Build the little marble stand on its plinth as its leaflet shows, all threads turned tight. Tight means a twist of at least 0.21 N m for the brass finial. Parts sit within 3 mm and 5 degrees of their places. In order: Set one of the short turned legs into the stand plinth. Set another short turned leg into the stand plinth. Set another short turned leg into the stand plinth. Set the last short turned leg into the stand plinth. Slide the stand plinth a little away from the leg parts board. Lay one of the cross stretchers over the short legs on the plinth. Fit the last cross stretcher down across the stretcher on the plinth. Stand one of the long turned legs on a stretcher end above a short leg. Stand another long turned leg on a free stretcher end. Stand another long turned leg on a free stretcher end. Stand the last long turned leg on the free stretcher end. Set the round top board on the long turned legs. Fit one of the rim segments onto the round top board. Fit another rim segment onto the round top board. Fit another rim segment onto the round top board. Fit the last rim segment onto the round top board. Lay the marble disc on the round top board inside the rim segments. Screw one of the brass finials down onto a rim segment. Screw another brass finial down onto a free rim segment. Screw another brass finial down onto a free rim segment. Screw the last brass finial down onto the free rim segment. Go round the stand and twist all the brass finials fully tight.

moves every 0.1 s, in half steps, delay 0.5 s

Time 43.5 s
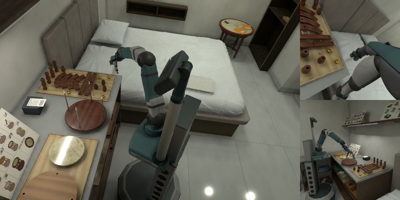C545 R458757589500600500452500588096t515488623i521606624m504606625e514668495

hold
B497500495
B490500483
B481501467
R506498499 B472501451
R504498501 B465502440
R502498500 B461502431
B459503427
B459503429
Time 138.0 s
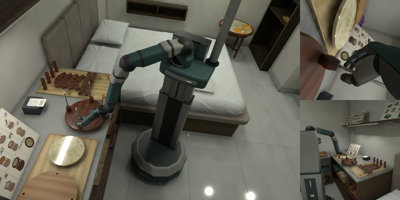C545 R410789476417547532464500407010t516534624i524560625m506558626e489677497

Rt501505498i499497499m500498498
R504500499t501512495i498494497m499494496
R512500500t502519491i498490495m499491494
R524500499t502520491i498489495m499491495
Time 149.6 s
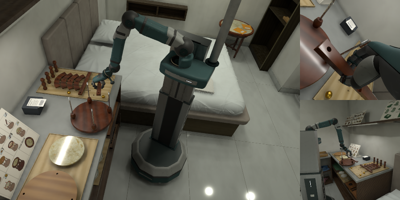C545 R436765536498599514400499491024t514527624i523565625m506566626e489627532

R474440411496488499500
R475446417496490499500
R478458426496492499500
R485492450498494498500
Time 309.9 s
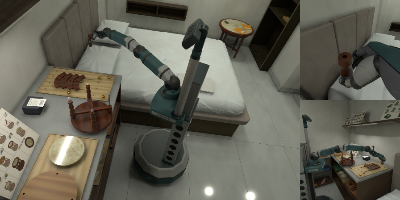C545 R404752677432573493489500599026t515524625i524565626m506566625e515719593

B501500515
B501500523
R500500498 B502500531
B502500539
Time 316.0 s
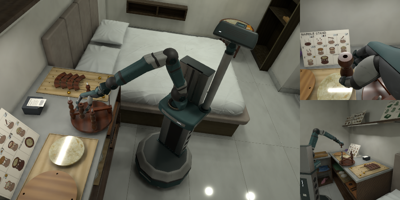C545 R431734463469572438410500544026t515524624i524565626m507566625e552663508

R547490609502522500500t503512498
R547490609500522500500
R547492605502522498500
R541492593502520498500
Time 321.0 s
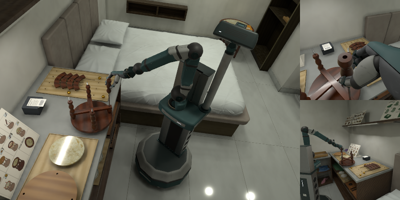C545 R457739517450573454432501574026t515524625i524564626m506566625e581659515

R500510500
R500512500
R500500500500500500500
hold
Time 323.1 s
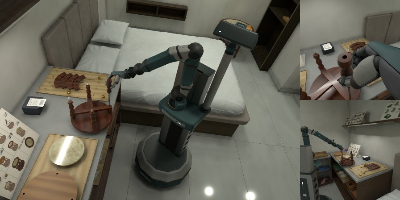C545 R459739516450573453432500573026t515524625i524564626m506566625e583659515

R500510500
R500498500
R500498500
hold
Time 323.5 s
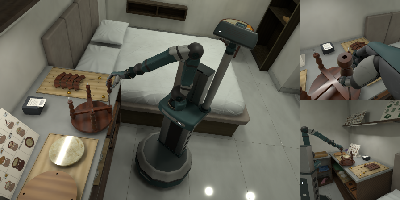C545 R459740516450573453432500573026t515524625i524564626m506566625e582659515

hold
hold
hold
R500498500
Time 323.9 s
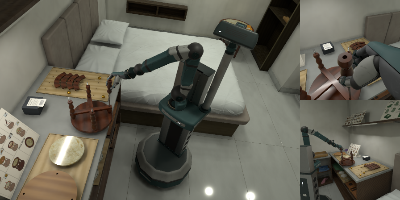C545 R459740516450573453432500573026t515524624i524564626m506566625e582659515

R500496500
R500494500
hold
R498498500
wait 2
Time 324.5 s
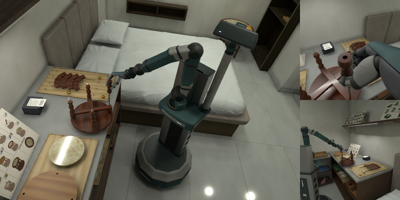C545 R459740516450573453432500573026t515524624i524564626m506566625e582659515

R500504500
R500508500
R500510500
R500510500
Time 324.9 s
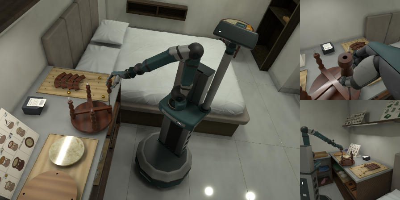C545 R459739516450573453432500573026t515524624i524564626m506566625e582659515

R500512500
R500498500
hold
hold
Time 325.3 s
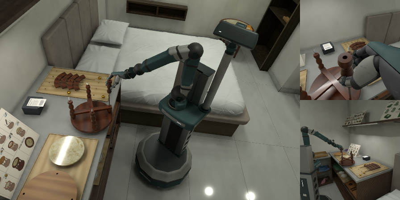C545 R459740516450573453432500573026t515524624i524564626m506566625e582659515

hold
hold
hold
R500498500
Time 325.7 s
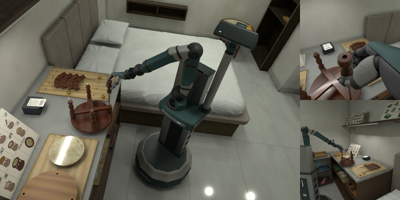C545 R459740516450573453432500573026t515524624i524564626m506566625e582659515

R500496500
R498494500
R496496501
R496498501
hold
R498502500
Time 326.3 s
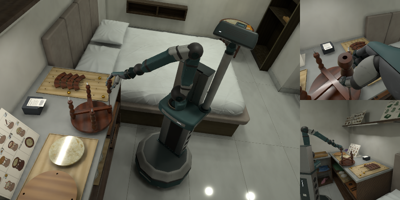C545 R459739516450573453432500573026t515524624i524564626m506566625e582659515

R500506500
R500508502
R500508502
R500506500
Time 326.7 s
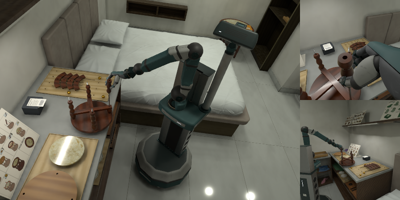C545 R458739516450573453432500573026t515524624i524564626m506566625e582659515

R500508500
R500508500
R500508500t502511497i498493498m501495498
R500506500
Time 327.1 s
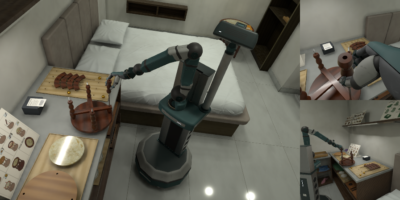C545 R458740516450573453432500573026t515524624i524564626m506566625e581659515

hold
hold
hold
R500508502
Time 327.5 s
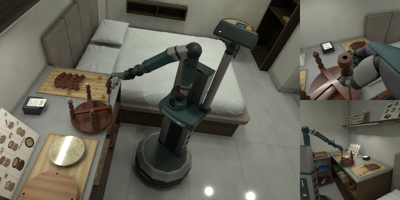C545 R458742516450573453432500573026t515524624i524564626m506566625e580659515

R498520502
R496536503
R495552505500500500500
R495572505
R496586503
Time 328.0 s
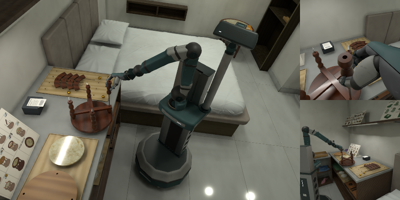C545 R458743516450573453432500573026t515524624i524564626m507566625e579659515

R498590502
R500584502
R500568502
R500550500
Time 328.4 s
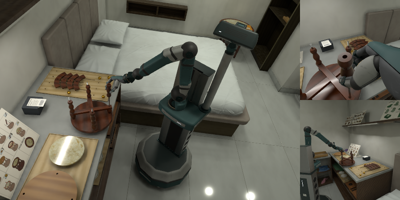C545 R457753517450573454432500573026t516524624i523564626m507566625e570659516

R500534500
R500522502500500500500t500509499i500495499m500497499
R500512502t500503500i500498500m500499500
Rt500499500i500501500m500501500
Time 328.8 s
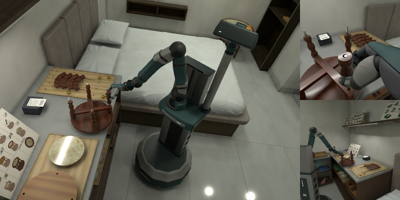C545 R457770517450573454432500573026t516524624i523564626m507566625e554662517

Rt500497500i499503500m500503500
Rt500495500i499505500m500505500
Rt500488500i500516499m500514500
Rt499492500i500513499m500511500
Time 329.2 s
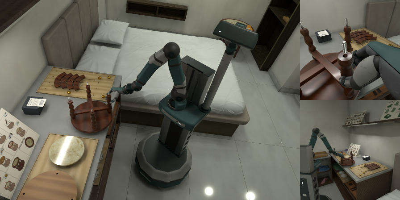C545 R457776517450573454432500573027t516524624i524565626m507566625e549663518

Rt499496500i501508499
hold
hold
hold
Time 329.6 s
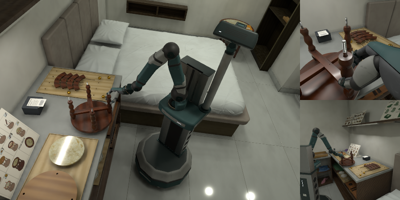C545 R457776517450573454432500573039t516518624i523571626m507572625e549663518

hold
R505494503500502498500
R513484508499502496500
R524468515499504494500
R529452520499506492500
R527430521499506496500
R523410517500504502500
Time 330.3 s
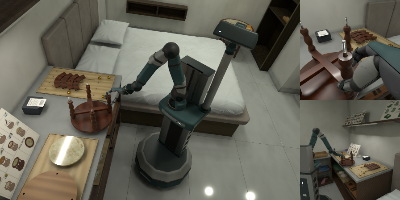C545 R457776517450573454432500573050t515514624i524579625m507580625e549663518

R515400510501502506500
R509400505501502506500
R503412504501500504500
R500426502
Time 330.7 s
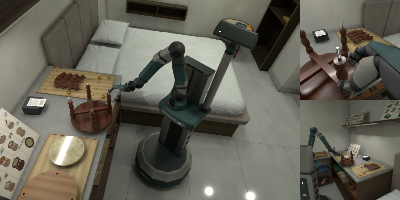C545 R462766521451575455435504576050t515514624i524579625m507580625e564660517

R498450500
R498470500
R498486500
hold
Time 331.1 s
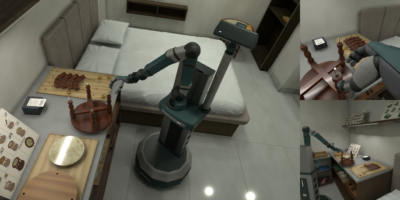C545 R465748522448573456436501577050t515514624i524579625m507580625e584659514

hold
hold
B503500501
B511500502
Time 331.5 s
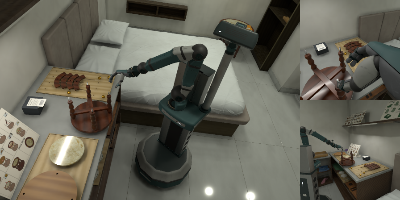C545 R464738523448573456436500577050t515514624i524579625m507580625e589659514

B523500505
B535500507
B546500509
B555501511
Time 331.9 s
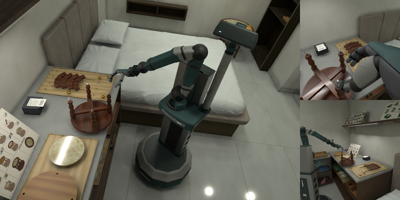C545 R464738522448573456436500577050t515514624i524579625m507580625e589659513

B562501513
B566501513
B567501513
B567501514
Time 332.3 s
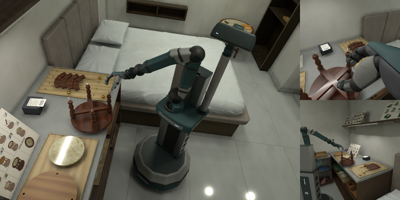C545 R456738510448573455435500576050t515514624i524579625m507580625e580659504

B564501512
B558501511
B550500510
B540500507
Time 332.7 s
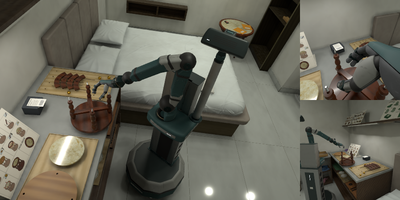C545 R439738485450573454432500573050t515514624i524579625m507580625e563659483

B529500506
B516500504
hold
hold
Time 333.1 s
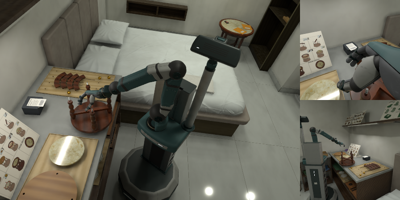C545 R423738459452573452430500571050t515514624i524579625m507580625e549659464

hold
R500500498
hold
hold
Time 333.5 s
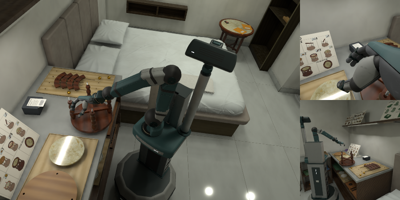C545 R420738453452573451429500570050t515514624i524579625m507580625e544659457

R501506492496502499500t500495500i500505500m499505500
R502514482487504496500t500488500i500513500m499512500
R505526463477508493500
R509538446468510490500
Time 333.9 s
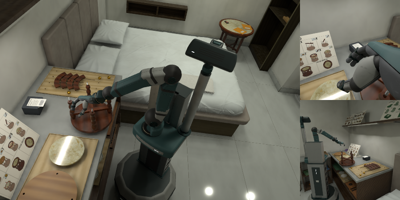C545 R420738453452573451429500570050t515514624i524579625m507580625e545659457

R510550428459514483500i500502500
R512558414453518478500
R513564405450522476500
R515564401452524474500
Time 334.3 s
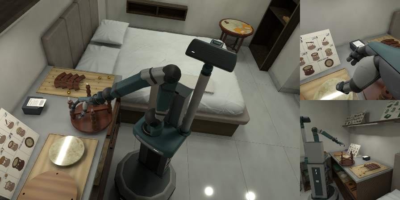C545 R421741449453570446431509572069t515505625i524590625m506589625e543659458

R515564401456524472500
R515564399459524469500
R517562399461526469500
R518562397465528466500
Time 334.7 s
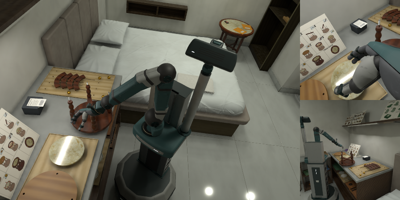C545 R423752433454557432444540572075t515502624i524592625m506592625e535659458

R518562397469530466500
R516562397473530465500
R518560397477532467500
R519556399479534466500
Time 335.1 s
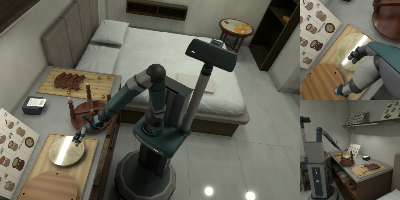C545 R426765413451546426469570564075t515502624i524592625m506592625e522659454

R518550409484532470500
R514542423489526475500
R511530446494518483500
R507518465497512490500
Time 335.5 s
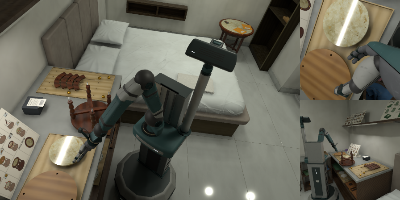C545 R429779390444544430506587550075t515502624i524592625m506592625e509663443

R506506483
R503502492
R502500498500500500500
hold
